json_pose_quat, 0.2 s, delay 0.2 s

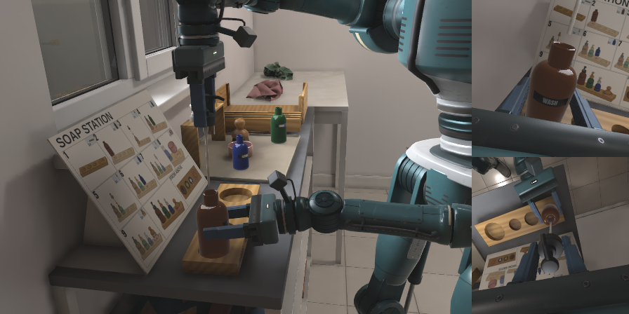R 560 -34 1130, 1 0 -100, 59 80 0, 35. L 560 -32 923, 90 -42 -12, -43 -90 1, 58. Base. Camera 749 650 1315, -31 -88 -35, -94 35 -5
{"right": {"position": [0.560, -0.034, 1.130], "rotation": [0.003, 0.313, 0.950, 0.001], "gripper": 0.035}, "left": {"position": [0.560, -0.032, 0.923], "rotation": [0.148, 0.732, -0.161, 0.645], "gripper": 0.058}, "base": [0.000, 0.000, 0.000]}

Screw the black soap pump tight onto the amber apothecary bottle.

{"right": {"position": [0.559, -0.033, 1.106], "rotation": [0.003, 0.292, 0.956, 0.001], "gripper": 0.026}, "left": {"position": [0.560, -0.031, 0.922], "rotation": [0.150, 0.733, -0.160, 0.644], "gripper": 0.049}}
